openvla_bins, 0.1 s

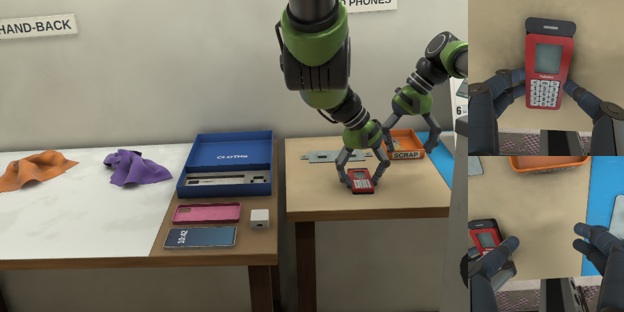R 426 -23 1201, 8 91 41, 99 -4 -12, 70, tips 0 -44 144, 12 43 145, -12 43 145. L 307 56 1188, 9 91 41, 99 -4 -12, 43, tips 0 30 145, 12 -31 146, -12 -31 146. Base. Camera 573, -9 -91 -40

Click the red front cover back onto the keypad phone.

128 128 128 128 128 128 141 128 128 128 128 128 128 128 128 128 128 128 128 128 128 128 58 128 128 128 128 128 128 128 128 128 128 128 128
